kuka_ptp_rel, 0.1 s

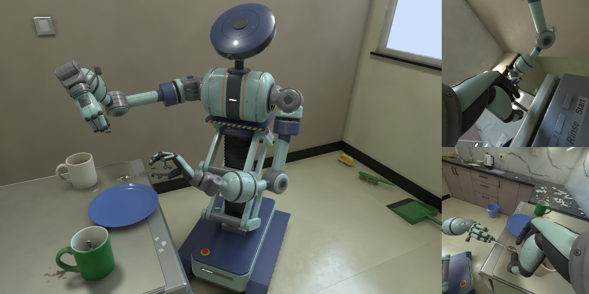R joints 81 44 -36 76 98 -105 -4, 558 -280 155, -30 21 -93, 70 71 -6, 11, tips 17 29 106, 17 66 108, 6 43 74, -10 40 66. L joints 22 2 -34 97 126 -29 -135, 531 -139 16, 69 -73 -1, 39 37 -84, 26, tips 14 -26 125, 24 -67 125, 6 -67 125, -10 -40 66. Torso joints 217. Camera 1265 417 586, -81 -33 -48, -38 93 0

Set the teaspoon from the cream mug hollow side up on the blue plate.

R: PTP_REL {A1 0.02, A2 0.00, A3 0.00, A4 -0.05, A5 0.00, A6 -0.02, A7 -0.03}
R: GRIP(10.8)
L: GRIP(25.9)
